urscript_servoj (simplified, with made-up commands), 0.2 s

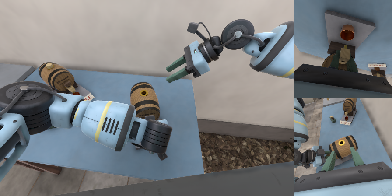R joints 105 54 -78 105 -69 55 -34, 520 -135 290, 16 72 -68, 98 -20 1, 46. L joints 101 2 -108 107 -141 90 -64, 434 -48 94, 59 2 -80, -5 100 -1, 20. Torso joints 445. Base. Camera 169 -9 593, 63 -8 -77, -12 -99 0
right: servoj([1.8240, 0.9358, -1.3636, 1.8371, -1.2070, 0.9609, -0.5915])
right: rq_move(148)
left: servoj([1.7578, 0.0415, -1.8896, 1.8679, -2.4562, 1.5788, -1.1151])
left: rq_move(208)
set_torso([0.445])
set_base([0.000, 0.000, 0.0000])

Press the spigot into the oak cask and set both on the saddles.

right: servoj([1.8238, 0.9360, -1.3638, 1.8379, -1.2073, 0.9603, -0.5911])
left: servoj([1.7443, 0.0346, -1.9111, 1.8577, -2.4869, 1.5742, -1.1010])
left: rq_move(254)
